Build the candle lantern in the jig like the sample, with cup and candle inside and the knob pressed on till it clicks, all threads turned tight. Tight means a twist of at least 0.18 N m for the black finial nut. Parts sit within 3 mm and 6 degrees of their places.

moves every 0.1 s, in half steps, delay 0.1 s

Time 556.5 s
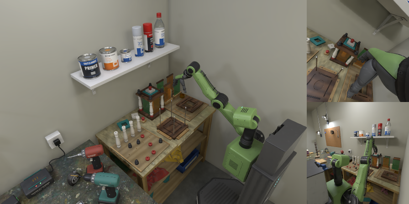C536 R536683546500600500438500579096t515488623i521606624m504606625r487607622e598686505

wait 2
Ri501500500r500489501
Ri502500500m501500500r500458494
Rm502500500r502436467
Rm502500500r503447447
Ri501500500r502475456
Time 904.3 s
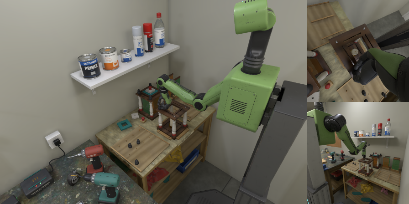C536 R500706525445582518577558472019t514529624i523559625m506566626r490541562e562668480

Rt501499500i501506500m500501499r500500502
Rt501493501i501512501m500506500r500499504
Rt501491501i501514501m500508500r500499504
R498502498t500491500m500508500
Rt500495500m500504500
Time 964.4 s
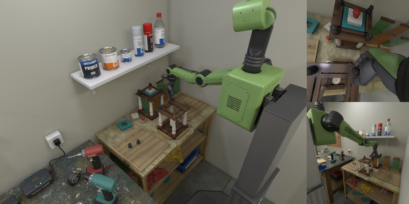C536 R521706551524582447467558575037t515521624i524573625m507573625r490540566e567639504

R493500488502382500500e476458499
R495500486500382500500e483492489
R495500486500382498500e493532478
R499502486498382500500
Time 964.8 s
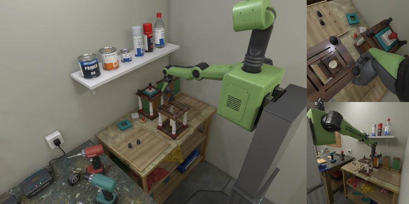C536 R521705550555582484422557524037t515521624i524573625m507573625r490540566e561630505

R503500486498382500500
R507500488498384500500
R509500490498384500500
R512500491498382502500
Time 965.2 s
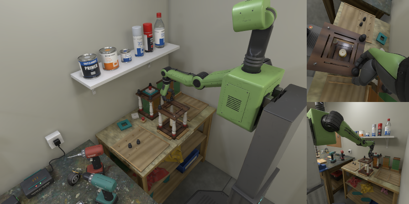C536 R521705549548582531430557457037t515521624i524573625m507573625r490540566e563643498

R514500493498382502500
R516500497500382502500
R514500501500384502500
R514500503500396502500
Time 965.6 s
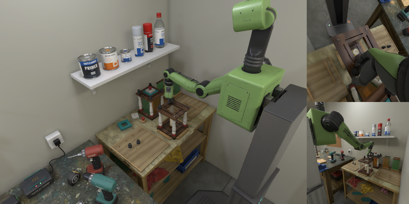C536 R522705548501583556495556418037t515521624i524573625m507573625r490540566e568657491

R510500505500414502500
R506500504500448500500
R502500504500480500500
hold
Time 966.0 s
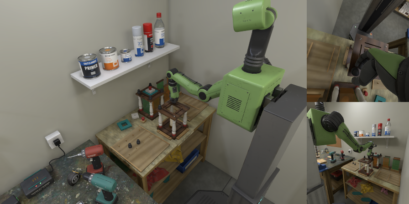C536 R523705548473582550535557425037t515521624i524573625m507573625r490540566e571659490

hold
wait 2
Rt500505500i500496500m500496500
hold
Ri500496500m500496500
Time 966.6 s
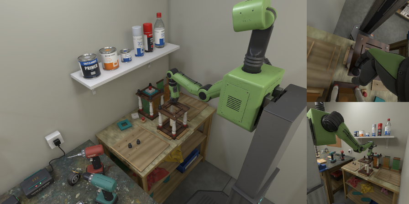C536 R523705549473582550536557426035t515522624i524572625m507572625r490540566e571659490

Rt500504500i500496500m500496500
Rt500504500i500496500m500496500
Rt500504500i500496500m500496500
Rt500499500i500496500m500501500
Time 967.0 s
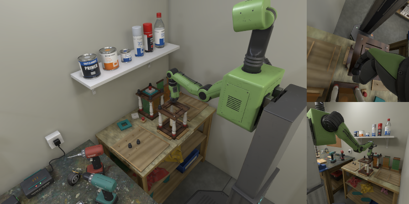C536 R523705549473582550536557426024t515527625i524566625m507567625r490540566e571659490

Ri500496500
Rt500506499i499499500m500497499
Rt501510498i499497499m500495499r500501498
R498500500500518500500t500509498i499498499r500500497
R494500498500552500500t500509498i499496499m500495499
R490502498500582498500t501510498m499494498r500500497
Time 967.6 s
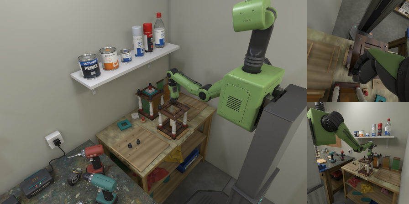C536 R523705549478582552529556423022t514528624i523564625m507567625r490540564e571659490

R486502501500604498500i500496499m499493498r500500497
R484502503500614498500t503512497i500496499m499492497
R484502505500618498500t503513496r500500497
R486502509500618498500t502514496i499495498m500491497r500501498
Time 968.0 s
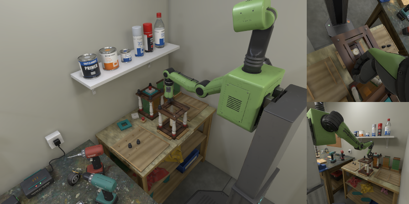C536 R522705549521583553469556424021t515529624i524564625m506567625r490540561e566653493

R491502510502618498500t502515496i499494498
R495502512502618498500m500491497r500501499
R497502514502618500500r500501499
R501502514502618500500m500490497
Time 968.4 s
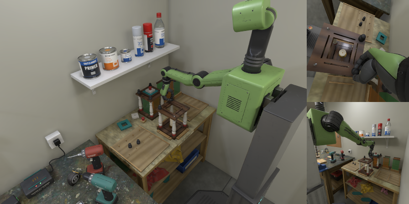C536 R521705549555582519423558473021t515529624i524563625m506567625r490541559e562641499

R505502514502618502500r500501499e497448530
R507502514500618502500t502515495m500490496e509474522
R509504514500618500500t502509498i499498500m500492497e516508509
R513504511498618500500t502505499i500500501m500494498r500499502
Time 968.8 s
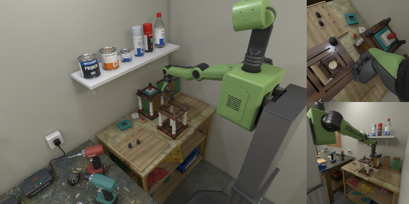C536 R521705551546582467434557549020t514530624i524562624m506567625r490543557e563631505

R512504507498618500500
R514504505500618500500
R518504501500616500500i500500499r500499502
R518504497500616500500
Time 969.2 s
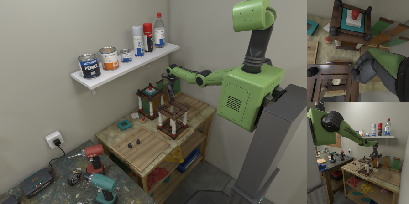C536 R521705551511582444484557581020t514529624i524563625m506566625r490542559e568641504

R516504493498618500500r500500502
R516504491498618500500
R513504487498618500500t501507498m500496499
R509504484496618500500
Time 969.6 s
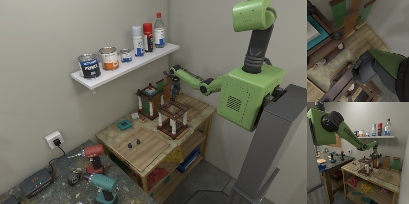C536 R523705551464582455549557565020t515529624i524563624m507566625r490541561e574653499

R507504484496618500500
R503506482496618500500
R499506482496618500500
R495504482496610500500
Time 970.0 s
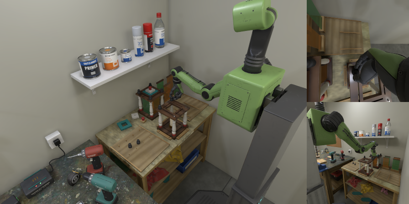C536 R524705551442581497581558504020t514530624i524563624m507567625r490541562e576660494

R493504484496598500500
R491504488496570500500
R494504492498534500500
hold
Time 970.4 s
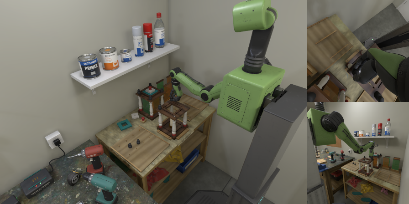C536 R524705549450581529569558456020t515530624i524563624m507567625r490541562e575661491

hold
Rt501504499m499497499
Rt500501500m500499500
Rt500499500i500501500m500501500
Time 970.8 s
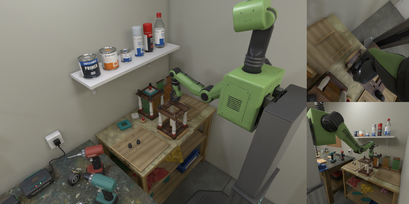C536 R524705549450581530568558455020t515530624i524563624m506567625r490541562e574661491

R496504498t500498500i500502500m500502500
Rt500497500i500504500m500504500
Rt500496500i500505500m500505500
Rt500493500i500508501m500505500r500499502
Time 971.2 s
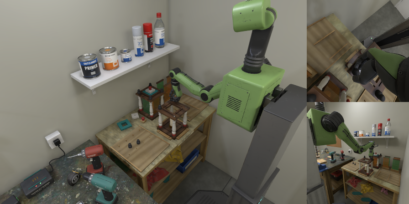C536 R523706549450581530568558455026t515527624i524566624m507570625r490541562e574661491

Ri500507501m500502500r500499503
Rt500496500i500504501r500499503
Rr500500502
R502500502500494500500r500500502
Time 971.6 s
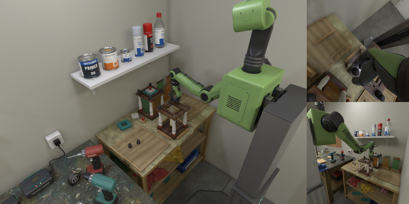C536 R523706549450581530568558455037t515521624i524573625m507573625r490540565e574661491

R502500504500466500500
R502500508502434500500
R503500512502406500500
R501500514502390500500
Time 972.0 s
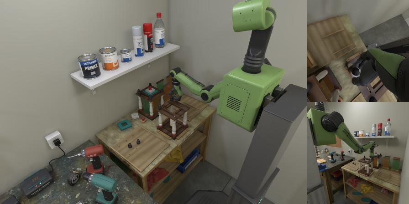C536 R523706550443581513579558480037t515521624i524573626m507573625r490540566e575661491

R499500512502384500500
R495500512502382500500
R491500510502382500500
R490500508502382500500
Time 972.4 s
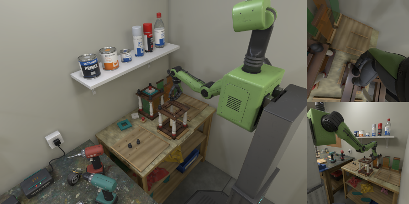C536 R523706551453582467567558546037t515521624i524573626m507573625r490540566e576658496

R490500506502382500500
R488498505500382500500
R486498503500382500500
R486500499500382500500
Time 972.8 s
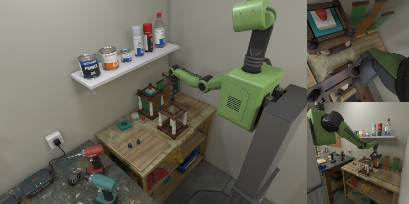C536 R522706551494582443509558581037t515521624i524573626m507573625r490540566e572649501

R486500495500382500500
R488500493500382500500
R490500491502384500500e468428510
R493500488502382500500e474452501
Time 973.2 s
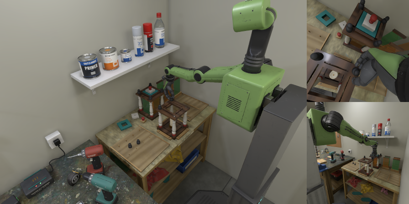C536 R521706551539582458445558560037t515521624i524573626m507573625r490540566e565635505

R493498486500382500500e483490489
R495500486500382498500e493532478
R499502488498382500500e506560470
R503502486498382500500
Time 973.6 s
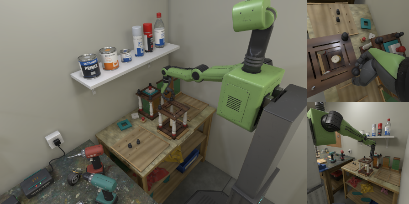C536 R521706550558582502418558498037t515521624i524573626m507573625r490540566e561632503

R507500488498382500500
R511498489498384500500
R512500491498384502500
R514500493498382502500
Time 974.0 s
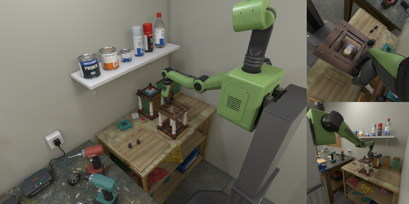C536 R521706549536582544447557437037t515521624i524573626m507573625r490540566e564646496

R514500497500382502500
R514500501500384502500
R514500505500396502500
R512500505500414502500
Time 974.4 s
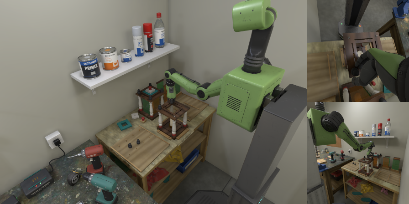C536 R522705548485583554518556419037t515521624i524573626m507573625r490540566e570658490

R506502504500448500500
R502500504500480500500
R500500502
hold
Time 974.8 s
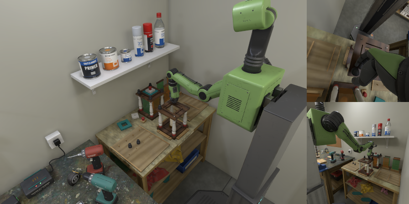C536 R523706549473582550536557426037t515521624i524573626m507573625r490540566e571659490

Rt500504500i500495500m500496500
Ri500494500m500495500
Rt500504500i500494500m500495500
Rt500504500i500494500m500495500
Ri500494500m500495500
